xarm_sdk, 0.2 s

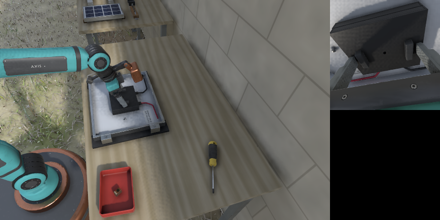R 561 -65 47, 29 -11 -95, 34 94 0, 110. Camera 293 -721 734, 41 52 -75, 80 -60 3
arm.set_servo_cartesian([561.0, -64.7, 46.5, -180.0, 18.2, 160.1])
arm.set_gripper_position(850)

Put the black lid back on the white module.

arm.set_servo_cartesian([561.0, -64.3, 51.4, -179.9, 18.1, 160.0])
